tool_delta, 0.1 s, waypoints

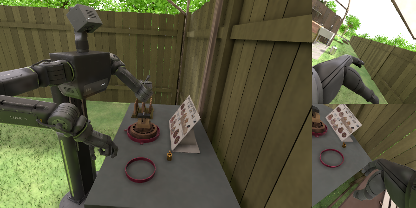R -171 415 470, 1 100 0, 95 -1 30, 50, tips 13 8 105, 20 70 105, 5 71 105, -8 33 55, -17 32 50. L -150 398 1465, -7 20 98, 99 16 3, 81, tips 13 11 103, 20 -89 104, 5 -90 105, -8 -33 56, -18 -33 50. Base. Camera 715, 2 39 92, 100 -5 0

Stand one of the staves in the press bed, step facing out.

R500500500500500498501t500500500i500500500m501500500r500500500l499500499 L487491497512495443500t500500500i500500500r500500500l500500501 B500500500
